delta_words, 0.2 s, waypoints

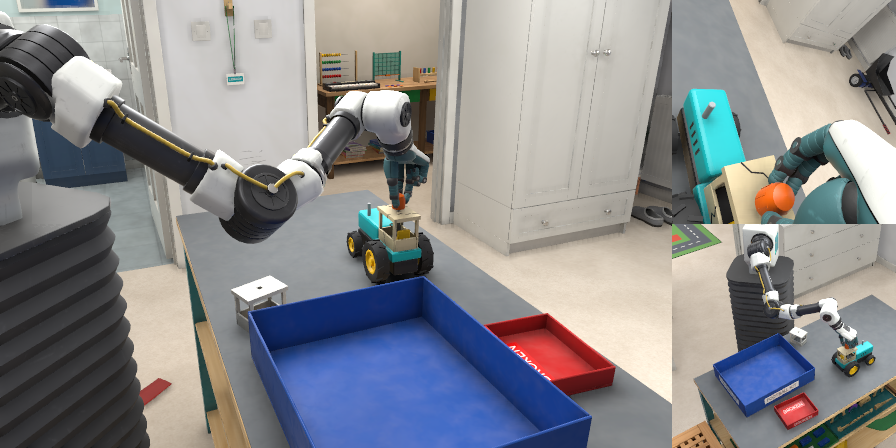R 123 381 1104, 1 100 -1, 45 1 90, 19, tips 16 30 124, 24 65 125, 6 63 124, -10 41 58, -22 41 52. Base. Camera 561, -1 37 93, 100 2 0

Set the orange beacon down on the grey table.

R right 2 ccw 36 tipleft 1 close 14t501517495i498491497m500492497r500500500l500501499 B500500500
